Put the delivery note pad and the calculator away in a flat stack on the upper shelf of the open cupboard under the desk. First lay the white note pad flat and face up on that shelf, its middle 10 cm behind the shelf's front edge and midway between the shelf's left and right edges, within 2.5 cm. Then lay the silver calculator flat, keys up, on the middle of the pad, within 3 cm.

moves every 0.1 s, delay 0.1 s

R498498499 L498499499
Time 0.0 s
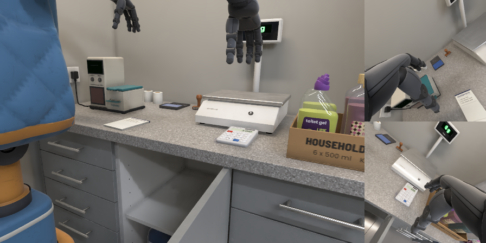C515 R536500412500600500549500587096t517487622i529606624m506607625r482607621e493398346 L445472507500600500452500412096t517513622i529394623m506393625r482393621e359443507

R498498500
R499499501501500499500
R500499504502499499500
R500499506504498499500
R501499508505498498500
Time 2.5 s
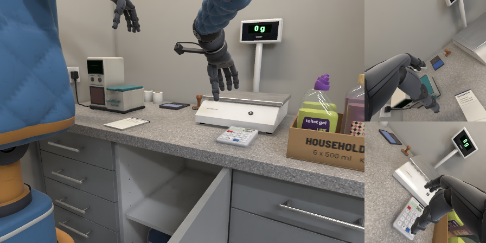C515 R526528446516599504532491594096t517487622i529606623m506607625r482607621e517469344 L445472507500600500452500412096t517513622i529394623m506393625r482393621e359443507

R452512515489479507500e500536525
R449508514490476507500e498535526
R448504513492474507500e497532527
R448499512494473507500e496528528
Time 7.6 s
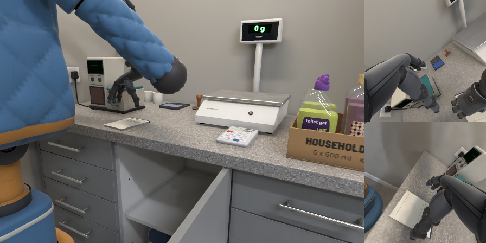C515 R445543485495600495418499557096t517478617i530615618m506616619r481616616e492510405 L445472507500600500452500412096t517513622i529394623m506393625r482393621e359443507

R506523510
R508530512
R508531512501500500500
R505526507
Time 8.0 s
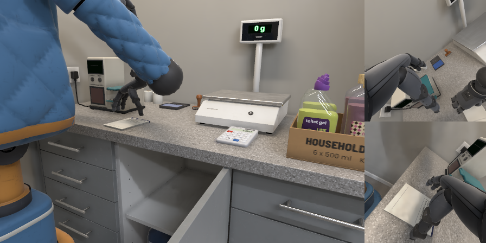C515 R448554489495600494418499557096t517478617i530615618m506616619r481616616e489511407 L445472508500600500452500412096t517513622i529394623m506393625r482393621e359443507

R500518502
R499512499
R499508498
R499504499
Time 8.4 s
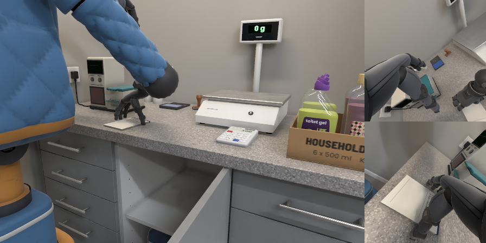C515 R449562491495600495418499557096t517478617i530615618m506616619r481616616e486513407 L445472507500600500452500412096t517513622i529394623m506393625r482393621e359443507

hold
hold
R500502499
R500504499
Rm500500501
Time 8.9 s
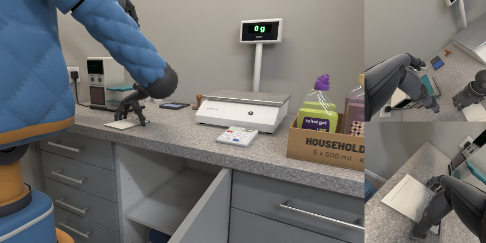C515 R449562491495600496417498556096t517478617i530615618m506616619r481616616e486513407 L445472507500600500452500412096t517513622i529394623m506393625r482393621e359443507

R499503499
hold
hold
R499499499
R499495498t500503501i500498501m500497502r500497502
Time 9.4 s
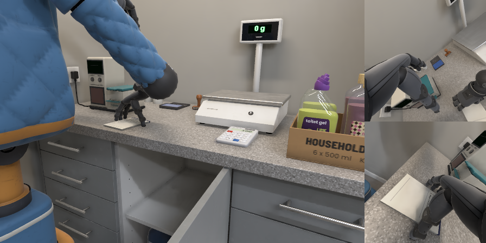C515 R449563491494600497418497556096t517478617i530615618m506616619r481616616e486514407 L445472507500600500452500412096t517513622i529394623m506393625r482393621e359443507

R499495499t500508505i499492505m500492505r501491505
Rt500512506i499489506m500488505r501488505
Rt500506503i500496502m500498500r501494503
Rt500506502i500496502m500494502r500495501
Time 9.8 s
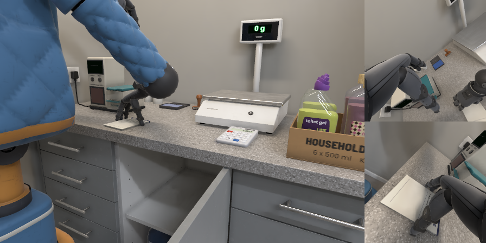C515 R449561491495600496418498557096t517486621i529607623m506610623r482606621e486513407 L445472507500600500452500412096t517513622i529394623m506393625r482393621e359443507

Rt500504501i500498501r500496500
hold
Rr500499500
Rr500499500
R500500498t499508503i500495502m500492501
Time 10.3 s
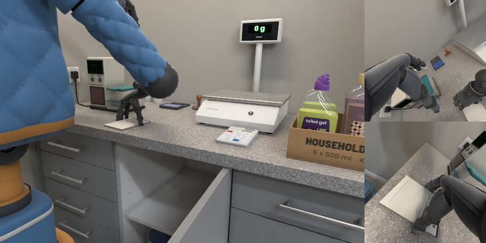C515 R449561491495600496418498557096t517488622i529605624m506608624r482604621e486513407 L445472507500600500452500412096t517513622i529394623m506393625r482393621e359443507

Rt499506502m500493500
R499500497499499500500i500496501r500498501
R494500490499495500500t500504501m500497500
R489500482500491499500t501508502i500496501r500498501
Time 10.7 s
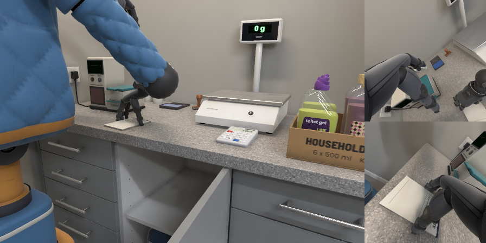C515 R448561490494600495417498556096t516487622i529604624m506605624r482604621e487513407 L445472507500600500452500412096t517513622i529394623m506393625r482393621e359443507

R486500477500489499500
R485500475499488500500t501509503r500499500
R484500475499488500500t501508503
R485500475500488500500t501507502
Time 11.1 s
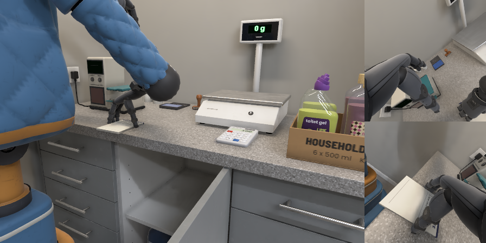C515 R443561481495600495409498541096t517488622i529604624m506605624r482603621e488514404 L445472507500600500452500412096t517513622i529394623m506393625r482393621e359443507

R487500478500489500500t501508502
R489500482499491500500t501507502
R493500489499495500500t501506502i500497501
Rt501508503i500496501
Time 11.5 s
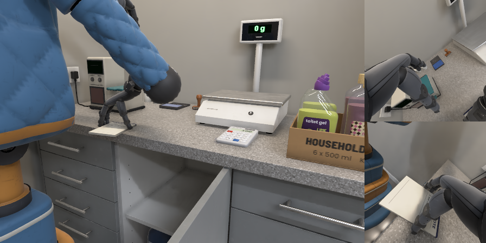C515 R438561473497600494404498528096t517488621i529604624m506605624r482603621e488515401 L445472507500600500452500412096t517513622i529394623m506393625r482393621e359443507

R498501498
hold
Rt501506502i500497501
Rt500502500i500499500m500499500
Rt500500499i500501500m500501500r500501500
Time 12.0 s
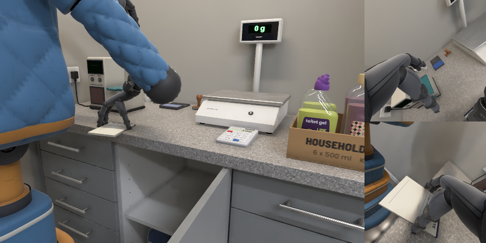C515 R438561473497600494404498527096t517487622i529604624m506604624r482603621e488515400 L445472507500600500452500412096t517513622i529394623m506393625r482393621e359443507

Rt500499500m500502500r500502500
Rt500499500i500502500m500503500r500503500
Rt500498499i500502499m500503500r500503500
Rt500496498i501506497m500507498r499505498
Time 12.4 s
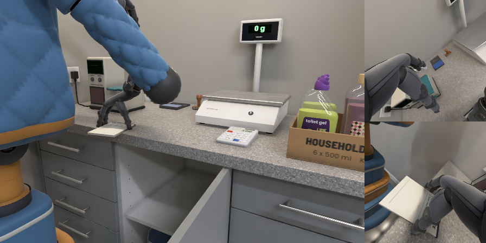C515 R438561472496600494404498527096t517485621i529606624m506606624r482605621e488516400 L445472507500600500452500412096t517513622i529394623m506393625r482393621e359443507

Rt500491496i501508496m500513495r499509495
Rt500489495i502518489m500514492r499510494
Ri502513492m500511493r499509494
Rm500504497r499506496
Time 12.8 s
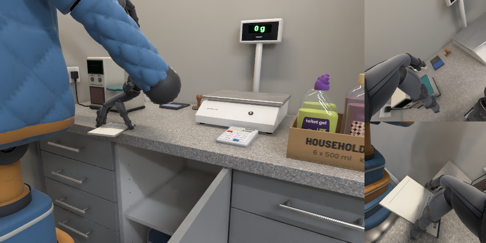C515 R438562472496600494404498527096t517477618i530612621m506617619r481614617e488516400 L445472507500600500452500412096t517513622i529394623m506393625r482393621e359443507

Rt500499499i500501498
Rm500498501
hold
Rm500499500
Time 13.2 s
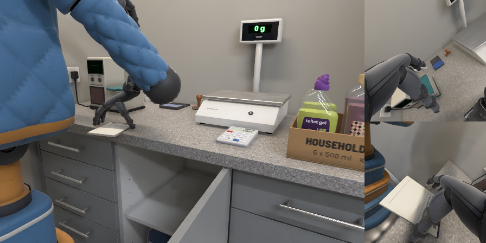C515 R438561472497600494404498527096t517474616i531619615m506620616r481620613e488516400 L445472507500600500452500412096t517513622i529394623m506393625r482393621e359443507

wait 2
R497498488
R495498477500500501500
R494499471500501501500
R493500471500501501500
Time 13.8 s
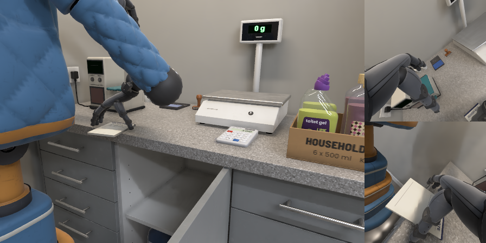C515 R437561468496600494404498527096t517474616i531619615m506620616r481620613e489516396 L445472508500600500452500412096t517513622i529394623m506393625r482393621e359443507

R494506478501500502500
R497513486502500503500
R499518493502500503500
R499518497502499502500
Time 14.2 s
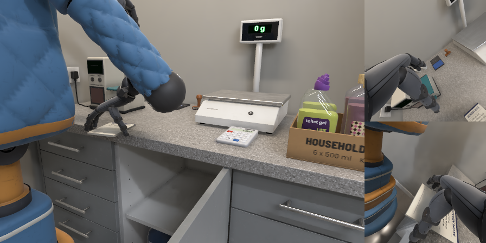C515 R435564458493600496404495528096t517474616i531619615m506620616r481620613e491518387 L445472507500600500452500412096t517513622i529394623m506393625r482393621e359443507

R499511499
hold
hold
hold
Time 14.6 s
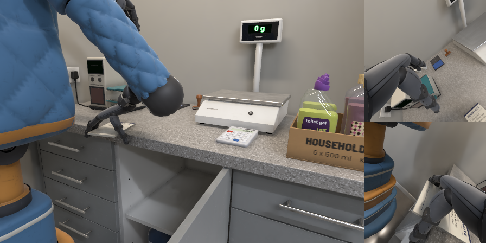C515 R435570458491600497404492527096t517474616i531619615m506620616r481620613e490519385 L445472507500600500452500412096t517513622i529394623m506393625r482393621e359443507

Rt500506502i500496503m500495504r501495504
R499498499t500512506i499490507m500489507r501490507
R499497499t500512506i499489507m500488507r501488507
R499497499t500504502i500498502m500488505r501487505
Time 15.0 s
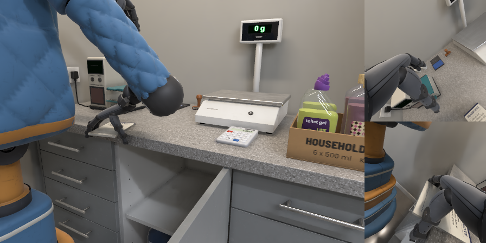C515 R435569458491600497404492527096t517478618i530617617m506616620r481616616e490519385 L445472507500600500452500412096t517513622i529394623m506393625r482393621e359443507

Rt500492495i501505496m500488502r500500499
R499498499t500492496m500489501
R499498499t500511504i499494502m500503499r500502500
R500498499t500519507i499489506m500506500r500501500
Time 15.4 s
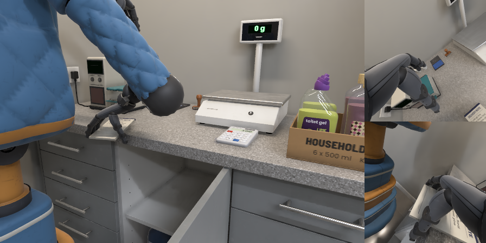C515 R435569458491600497404492527096t517475616i530617617m506600624r482612618e490519385 L445472507500600500452500412096t517513622i529394623m506393625r482393621e359443507

R500498500t500524508i499487506m500505500r500499500
R499498500t499515504m500496501r500497501
R499499499500500501500m500494501r500498501
R499499499t500511503m500494501
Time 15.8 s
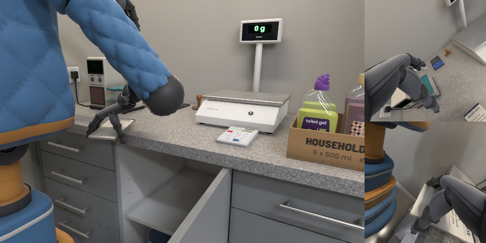C515 R435568458491600497404492527096t517487622i530612620m506607624r481612618e490519385 L445472507500600500452500412096t517513622i529394623m506393625r482393621e359443507

Rt500510503r500498501
hold
R499498499
R499490499
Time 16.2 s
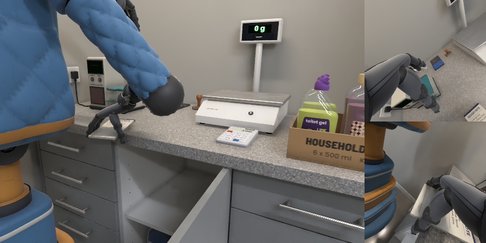C515 R435568458490600497404492527096t516486621i530612620m506606624r482612618e490519385 L445472507500600500452500412096t517513622i529394623m506393625r482393621e359443507

R499483500
R499480500t501511503r500497501
R499482499
R499488499
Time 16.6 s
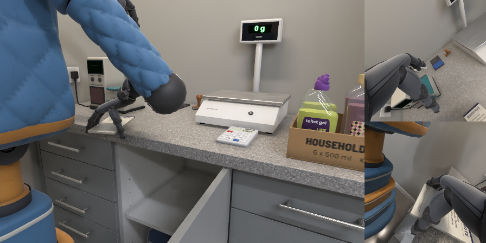C515 R435563458490599497404492527096t516486621i530612620m506605624r482611619e492518385 L445472507500600500452500412096t517513622i529394623m506393625r482393621e359443507

hold
hold
hold
R501498487501505500500
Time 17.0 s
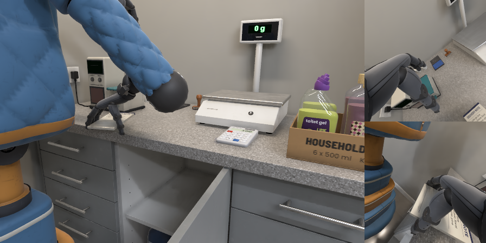C515 R435560458490599497404492527096t517487621i530611620m506605624r482610619e492517386 L445472507500600500452500412096t517513622i529394623m506393625r482393621e359443507

R503497473501510499500t500509503m500495501
R505496461500515500500
R506495455500517500500
R506495451500518500500
